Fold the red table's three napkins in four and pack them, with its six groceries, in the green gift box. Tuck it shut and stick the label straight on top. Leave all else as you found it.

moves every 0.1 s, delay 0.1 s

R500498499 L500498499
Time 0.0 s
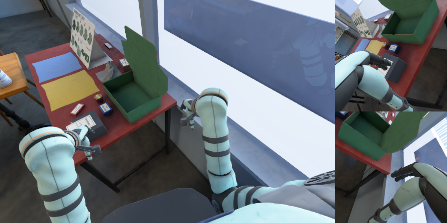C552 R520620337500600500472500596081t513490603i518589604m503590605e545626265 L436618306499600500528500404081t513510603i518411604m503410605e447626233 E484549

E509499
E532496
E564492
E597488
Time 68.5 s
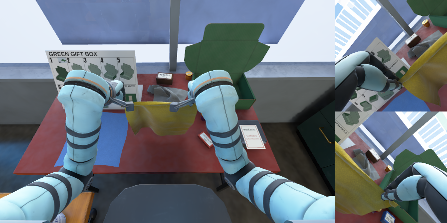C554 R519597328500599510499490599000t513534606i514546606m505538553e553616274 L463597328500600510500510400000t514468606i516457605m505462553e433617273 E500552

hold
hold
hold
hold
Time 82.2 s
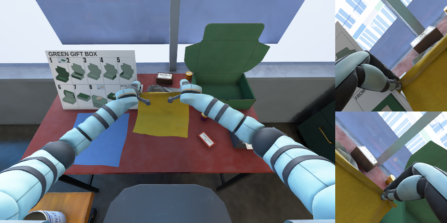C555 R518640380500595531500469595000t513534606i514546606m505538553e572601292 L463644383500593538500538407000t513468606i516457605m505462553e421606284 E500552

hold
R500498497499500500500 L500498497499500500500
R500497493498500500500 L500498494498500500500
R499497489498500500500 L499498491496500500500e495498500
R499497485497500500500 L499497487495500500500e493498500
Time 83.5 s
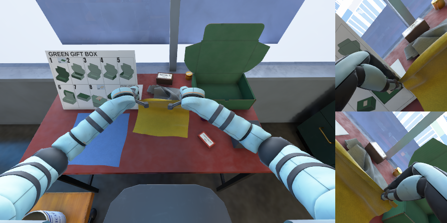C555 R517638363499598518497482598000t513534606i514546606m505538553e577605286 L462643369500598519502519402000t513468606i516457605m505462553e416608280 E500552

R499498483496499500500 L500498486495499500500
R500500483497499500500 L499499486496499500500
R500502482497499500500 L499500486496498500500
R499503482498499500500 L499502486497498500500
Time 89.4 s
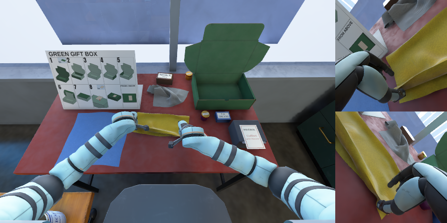C554 R516661333499600507489493599020t513517604i513562605m505537562e583615268 L460661344500600500511500401020t513483604i512438605m505464562e415617263 E500552

R501483499499499500500 L499483500499502500500
R501480499498498500500 L498480500498504500500
R504480501495497500500 L497481500496507499500e489491510
R507482502492496500500 L496482501494511499500e486488513
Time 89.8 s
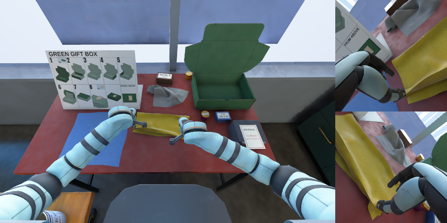C554 R516655333499600505488495599020t513517604i513562605m505537562e584615269 L460655344500600499508499400020t513483604i512438605m505464562e413616264 E500552

R510483502490495500500 L494484502493512499500
R513484503490494500500 L492485502492513498500
R516486503490494500500 L490487502492513498500
R518487503491495500500 L489489502493512499500
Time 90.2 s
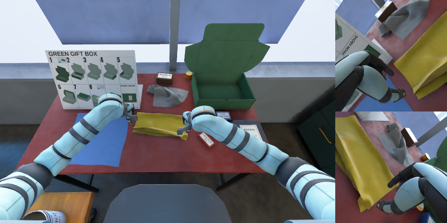C555 R520648333499600492480508598020t513517604i513562605m505537562e588610273 L457649345501599488490488401020t513483604i512438605m505464562e408610270 E500552

R517490503493496500500e513485510 L490492502495510499500
R513493502494497500500e510488508 L492494501496507499500
R507496501 L496497500
L499498500500501500500
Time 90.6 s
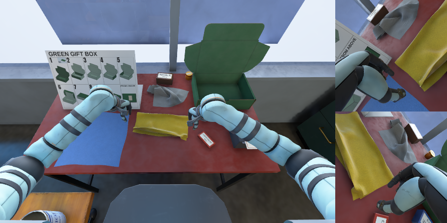C554 R527644334500598480474519595020t513517604i513562605m505537562e593605277 L453645345500598480475480405020t513483604i512438605m505464562e403606273 E500552

L500498499
hold
hold
hold
R494501498501500500500t500502500i500497499 L502501498501499500500t500498500
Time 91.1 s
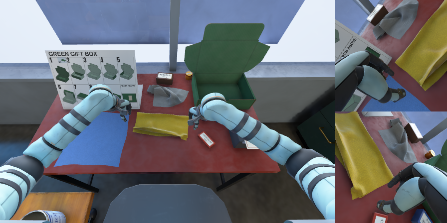C554 R528644335500598479474520594020t513517604i513562605m505537562e594604277 L453645346500598480474480405020t513483604i512438605m505464562e403605273 E500552

R488504498502500500500t500506500i500493499m500500499 L505503497502497500500t500492499i501507500m500500499
R483507497504501500500t500501500i500498500m499500500 L508506495504495501500t500498500i501501500m500499500
R479509496505501500500t500505499i500494499m500500499 L509509494505494501500t500491498i501508499m500500499
R479510496506501500500t500498500i500503500m500500501 L509509494505494501500t500503500i500498500m500500501
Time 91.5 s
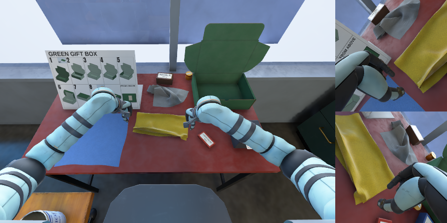C555 R523646334500598482475517595014t513520604i513557605m505537562e590607277 L454647345500598483479483404014t513479604i513441605m505464562e404607271 E500552

R481510497506501500500 L509509494505493501500
R483510497505501500500t500497501 L508509495505493501500i499496501
R485510496505501500500 L507510496505494501500t500503501
R488511497505501500500 L507510496505494501500
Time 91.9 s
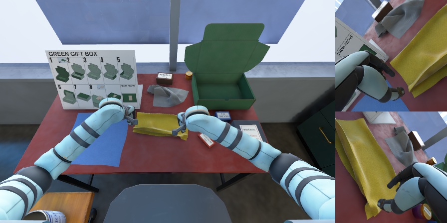C554 R515651334500599490476510596016t513520604i513559605m505537563e584611276 L458651343500599489487489401015t513480604i513440605m505464562e408612267 E500552

R489511498505501500500 L506509496505494501500
R492511498504501500500 L505509497504495500500
R493511497504501500500 L504510498503496500500
R496510498 L503510498503497500500
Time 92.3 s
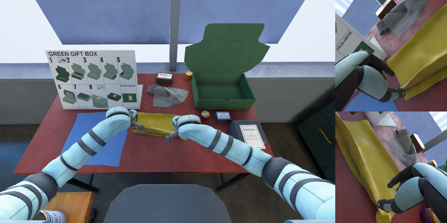C554 R509657333500600497477503597018t513518605i513560605m505537563e579613274 L461657342500600497497497400018t513482605i513439605m505464563e411615264 E500552

R498509499 L501509498502498500500
R500509499501500500500 L501508499
R500509499 L501508499
R500507500 L500506499
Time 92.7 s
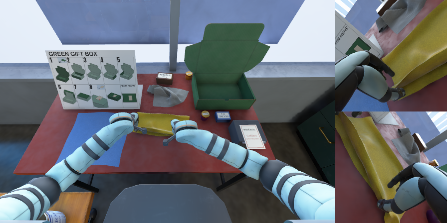C554 R508661333500600499478501598018t513518605i513560605m505537563e578615273 L461661342500600499500499400018t513482605i513439605m505464563e413617262 E500552

R500504499 L500504499
hold
hold
hold
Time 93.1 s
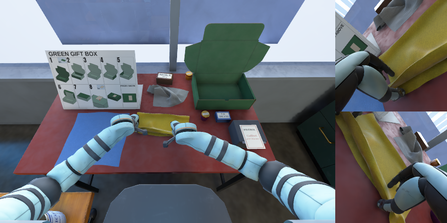C554 R508664333500600500478500598018t513518605i513560605m505537563e578615272 L461664342500600499500499400018t513482605i513439605m505464563e413617262 E500552

Rt500506500i500497501 Lt500494500i500506500
hold
Rt500506500i500496500 Lt500494500i500506500
Rt500505500i500494500 Lt500495500i500506500
Rt500504500i500494500 Lt500496500i501506500
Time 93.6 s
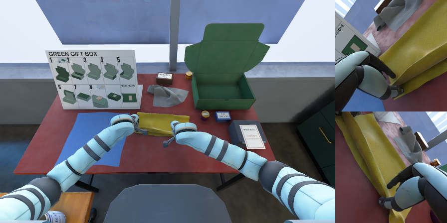C554 R508664333500600500478500598011t513524605i513558606m505537563e578615272 L461664342500600499500499400009t513476605i513445606m505464563e413617262 E500552

Rt500505500i500495500 Lt500495500i501506500
Rt500505500i500494500 Lt500495500i501506500
Rt500505500i501493500 Lt500495500i501506500
Rt500505500 Lt500495500i501506500
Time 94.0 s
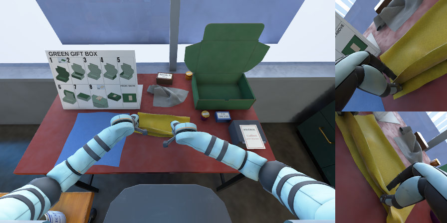C554 R508664333500600500478500598003t513529605i513552606m505537563e578615272 L461664342500600499500499400001t513471605i514451606m505464563e413617262 E500552

Rt500505500i501493500 Lt500495500i501506499
Rt500505500i501493499 Lt500494500i501506499
Rt500505500i501493499 Lt500494500i501506498
Rt500506500i501492498 Lt499492499i500506498
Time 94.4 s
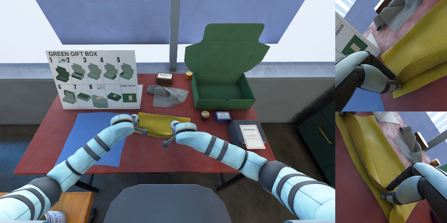C554 R508664333500600500478500598000t513533605i514546606m505537563e578615272 L461664342500600499500499400000t513468606i514455606m505464563e413617262 E500552

Rt500508499i500496499 Li500504499
Rt500508497i501492497m500500499 Lt501490496i501508497m500500499
Rt501514496i502486495m500500497 Lt501485495i502514495m500500497
Rt501517494i503482493 Lt502483495i503516494
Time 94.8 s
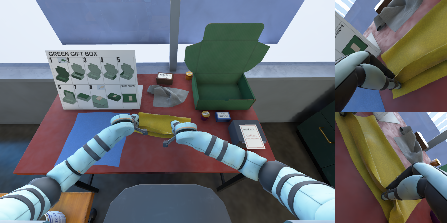C554 R508664333500600500478500598000t513534606i514546606m505537562e578615272 L461664342500600499500499400000t512467606i514455606m505464562e413617262 E500552

Rm500500497 Lm500500497
Rm500500497 Lm500500497
Lt502483494
Rm500500497 Li503516494m500500497
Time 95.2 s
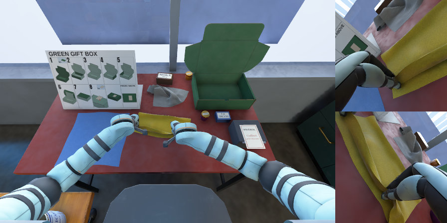C554 R508664333500600500478500598000t513535606i513546606m505537559e578615272 L461664342500600499500499400000t512466606i514455606m505463559e413617262 E500552

hold
Rm500500497 Lm500500497
R501498500 L500498500
R501495501m500500498 L500495501m500500498
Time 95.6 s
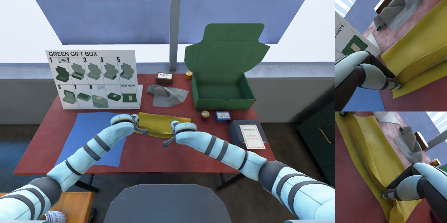C554 R508664333500600500478500598000t513535606i513546606m505537556e578615272 L461664342500600499500499400000t512467606i514456606m505463555e413617262 E500552

R500490503m500500498 L500490502m500500498
R500486504m500501498e501495507 L500486503m500499498
R500484505 L500484503
R500484505 L501484504
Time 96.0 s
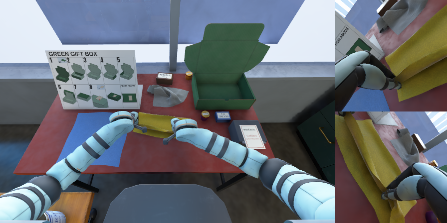C554 R508660335501600500478500598000t513535606i513546606m505537553e578614274 L461660343500600499501499400000t512467606i514456606m505463553e413617263 E500552

R500486504 L501486503
R500489503 L500489502
R500492501 L500492501
hold
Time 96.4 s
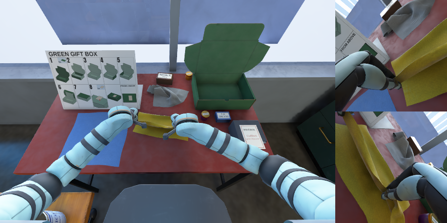C554 R508655337500600500478500598000t513535606i513546606m505538553e578613276 L461655345500600499500499400000t512467606i514456606m505462553e414616264 E500552

R500498499
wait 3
R500495503500501500500 L500495502
R500490507500502500500 L501490505
R501485511500502500500 L501485508e500495512
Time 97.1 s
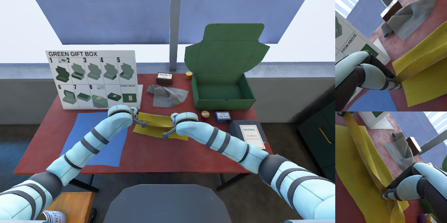C554 R508654337500600500479500598000t513535606i514546606m505538553e577612276 L461654346500600499500499400000t512467606i514456606m505462553e414616265 E500552

R501481515500503500500 L501481511
R501480515500503500500 L501480512
R500479515501503500500 L501479511
R500479513501503500500 L501478510
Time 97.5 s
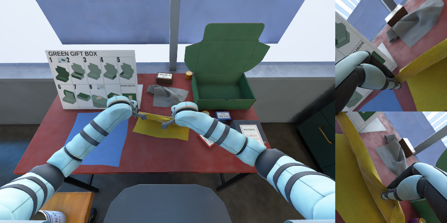C555 R508647343500600499483501599000t513535606i514546606m505538553e575610280 L462647350500600499501499400000t512467606i514456606m505462553e414613270 E500552

R501478513500503500500e495490512 L501478509
R501478512500504500500e496490512 L501479508
R501478511501503500500 L501478508501500500500
R501478510502502500500 L500478507502500500500
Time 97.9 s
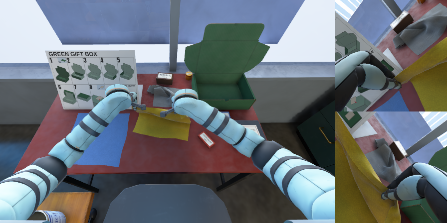C554 R508639349500600500487500599000t513535606i514546606m505538553e573607285 L462639354500600499500499400000t512467606i514456606m505462553e416611275 E500552

R501476509503502500500 L500477506503500501500
R500476509503502500500 L501477506503500501500
R500477509503502500500 L501476506503500500500
R501477508503502500500 L501476506503500500500
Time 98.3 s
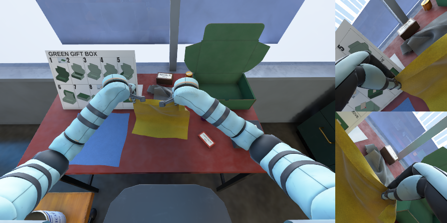C555 R509628354500600503491497600000t513535606i514546606m505538553e571604289 L462629358500600503500503400000t512467606i514456606m505462553e417608279 E500552

R501476508503503500500 L501476505503500500500
R501476507503503500500 L501475505503500500500
R501475507503502500500 L501476504503500500500
R501475506503502500500e498490510 L501475504503500500500e500491511
